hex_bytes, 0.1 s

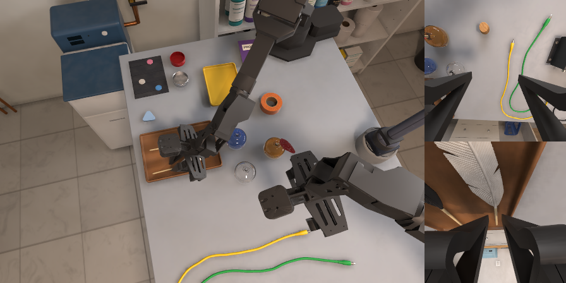R -99 747 237, -62 76 -17, 27 0 -96, 18. L 196 587 107, -1 100 -3, 29 -3 -96, 66. Camera 772, 1 92 38, 100 -2 0

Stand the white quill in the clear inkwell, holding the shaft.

8167FF8167FB80580EC05800800800800800800000
